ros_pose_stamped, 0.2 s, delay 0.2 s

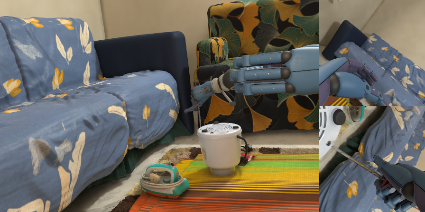R 901 -492 347, 69 -64 -33, 66 75 -7, 0, tips 60 116 88, 22 36 58, 6 35 52, -11 33 47. L 498 431 575, 76 -64 -8, -64 -76 -6, 50, tips 15 -9 144, 23 -74 142, 6 -74 142, -11 -75 137. Camera 435 1004 638, 38 -90 -19, -92 -36 -12
right_pose: {position: {x: 0.9007, y: -0.4920, z: 0.3473}, orientation: {x: 0.268, y: 0.769, z: -0.234, w: 0.532}}
right_gripper: {position: 0.0000}
right_thumb: {thumb_x: 0.0601, thumb_y: 0.1161, thumb_z: 0.0879}
right_index: {index_x: 0.0222, index_y: 0.0365, index_z: 0.0581}
right_middle: {middle_x: 0.0056, middle_y: 0.0347, middle_z: 0.0517}
right_ring: {ring_x: -0.0115, ring_y: 0.0335, ring_z: 0.0465}
left_pose: {position: {x: 0.4984, y: 0.4314, z: 0.5754}, orientation: {x: 0.682, y: -0.271, z: 0.645, w: 0.213}}
left_gripper: {position: 0.0498}
left_thumb: {thumb_x: 0.0151, thumb_y: -0.0089, thumb_z: 0.1440}
left_index: {index_x: 0.0228, index_y: -0.0735, index_z: 0.1423}
left_middle: {middle_x: 0.0059, middle_y: -0.0739, middle_z: 0.1421}
left_ring: {ring_x: -0.0105, ring_y: -0.0749, ring_z: 0.1375}

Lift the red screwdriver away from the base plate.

right_pose: {position: {x: 0.8976, y: -0.4948, z: 0.3656}, orientation: {x: 0.287, y: 0.765, z: -0.239, w: 0.525}}
right_index: {index_x: 0.0222, index_y: 0.0388, index_z: 0.0574}
right_middle: {middle_x: 0.0054, middle_y: 0.0382, middle_z: 0.0530}
right_ring: {ring_x: -0.0118, ring_y: 0.0357, ring_z: 0.0455}
left_pose: {position: {x: 0.4982, y: 0.4318, z: 0.5749}, orientation: {x: 0.682, y: -0.271, z: 0.645, w: 0.213}}
left_gripper: {position: 0.0504}
left_thumb: {thumb_x: 0.0152, thumb_y: -0.0088, thumb_z: 0.1440}
left_index: {index_x: 0.0229, index_y: -0.0735, index_z: 0.1420}
left_middle: {middle_x: 0.0059, middle_y: -0.0743, middle_z: 0.1423}
